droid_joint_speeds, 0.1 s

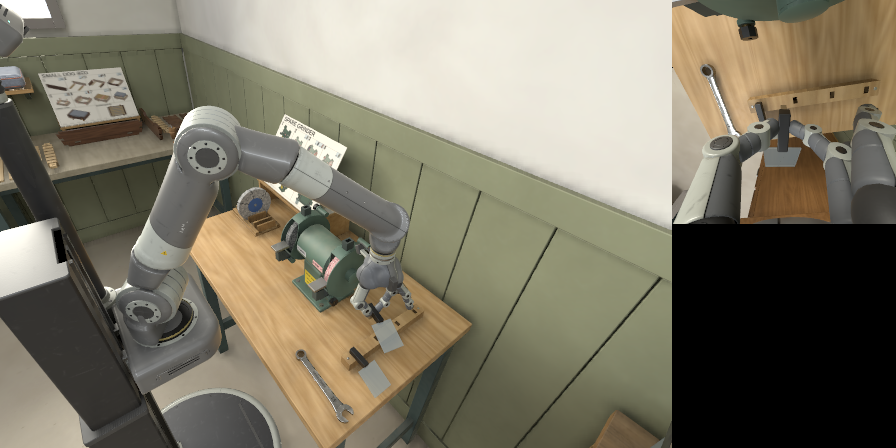R joints 34 21 7 104 -23 64 -31, 515 -250 174, -1 -2 -100, 98 -19 -1, 10, tips 0 -18 175, 30 103 173, 0 15 178, -30 98 176. Torso joints 762. Base. Camera 34 -645 882, 52 62 -58, 79 -61 5

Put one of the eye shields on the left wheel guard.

[-0.24, -0.46, -0.08, 0.09, -0.16, 0.49, 0.64, 1.00, 0.000, 0.000, 0.000, 0.000, 0.000, 0.000, 0.000, 0.000, 0.000, 0.000, 0.000, 0.000, 0.000, 0.000, 0.000, 0.00]
